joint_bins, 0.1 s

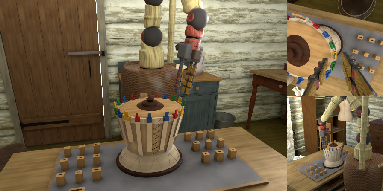R joints 9 5 33 102 -17 39 2, 513 -126 318, -1 -18 -98, -3 98 -18, 37. Torso joints 412. Base. Camera 1141 -642 551, -84 44 -32, 47 88 0

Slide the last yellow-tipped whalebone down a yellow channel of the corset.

132 125 122 127 140 137 114 114 128 128 128 128
